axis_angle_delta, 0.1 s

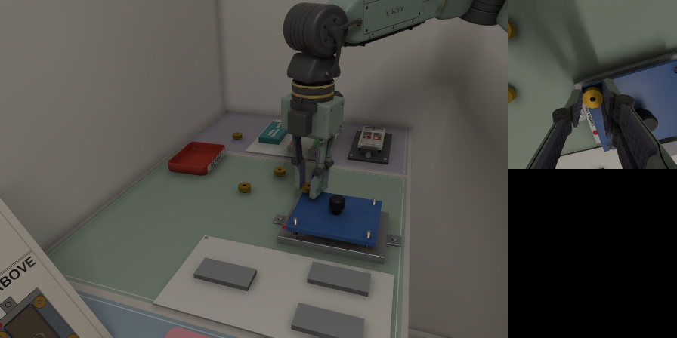R 727 -48 879, 0 0 -100, -89 46 0, 23. Camera 709 533 1204, 17 -87 -46, -98 -18 -3

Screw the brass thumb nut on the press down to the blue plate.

position: 0.0 0.0 0.0; gripper: 3.4
